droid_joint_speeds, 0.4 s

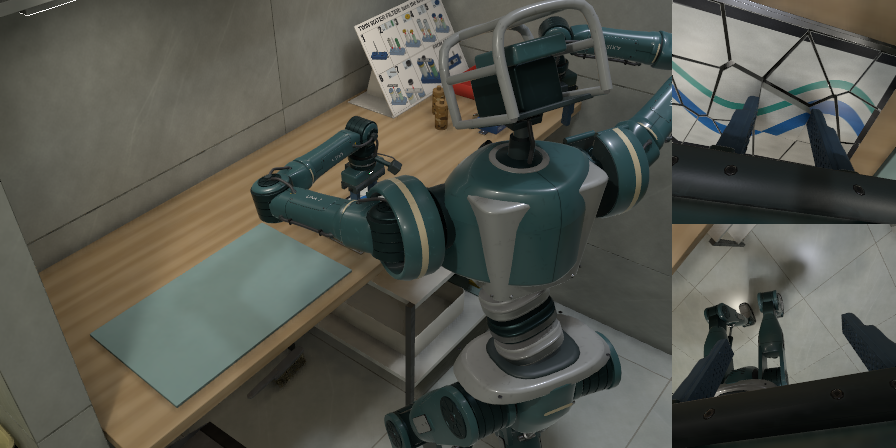R joints 147 65 -114 129 -55 99 -119, 293 -253 265, 0 0 -100, 0 -100 0, 110. L joints 78 30 -82 94 -100 93 -89, 476 107 45, 0 0 -100, -46 89 0, 50. Torso joints 362. Base. Camera -832 646 1033, 76 -27 -59, -37 -93 -6

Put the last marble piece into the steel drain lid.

[0.00, 0.00, 0.00, 0.00, 0.00, 0.00, 0.00, 0.00, -0.03, 0.01, -0.02, 0.02, -0.05, -0.05, -0.01, 0.60, 0.000, 0.000, 0.000, 0.000]
